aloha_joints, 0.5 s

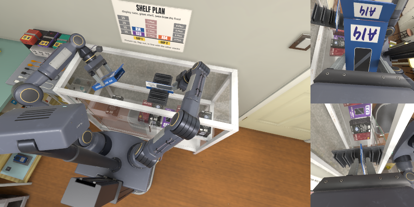R joints 15 19 6 75 8 87 82, 478 -268 1186, 2 50 -87, -100 3 0, 23. L joints 10 15 29 77 15 100 -65, 382 102 1287, -29 -59 -75, -95 8 31, 91. Torso joints 571. Base. Camera -29 -273 1949, 43 11 -90, 23 -97 -1
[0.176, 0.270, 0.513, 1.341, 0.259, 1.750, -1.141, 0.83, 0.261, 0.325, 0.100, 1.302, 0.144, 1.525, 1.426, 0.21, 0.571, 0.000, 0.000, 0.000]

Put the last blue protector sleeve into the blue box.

[0.176, 0.269, 0.513, 1.341, 0.260, 1.750, -1.141, 0.76, 0.257, 0.329, 0.100, 1.339, 0.144, 1.484, 1.424, 0.21, 0.571, 0.000, 0.000, 0.000]
